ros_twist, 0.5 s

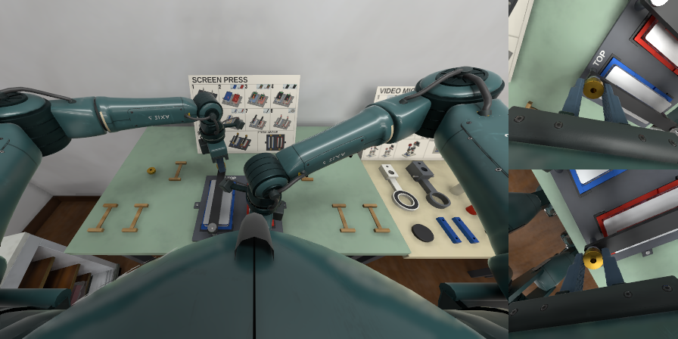R 281 -18 93, 0 0 -100, 98 -19 0, 27. L 488 115 94, 0 0 -100, -94 -34 0, 29. Base. Head 0 50. Camera 107 0 525, 64 0 -77, 0 -100 0

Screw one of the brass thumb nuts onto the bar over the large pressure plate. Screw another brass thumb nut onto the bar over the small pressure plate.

right_twist: {linear: {x: 0.001, y: 0.000, z: 0.000}, angular: {x: -0.01, y: 0.01, z: -2.00}}
right_gripper: {position: 0.019}
left_twist: {linear: {x: -0.001, y: 0.001, z: 0.000}, angular: {x: 0.01, y: 0.00, z: -1.98}}
left_gripper: {position: 0.019}
cmd_vel: {linear: {x: 0.000, y: 0.000}, angular: {z: 0.000}}
head: {pan: 0.00, tilt: 0.00}
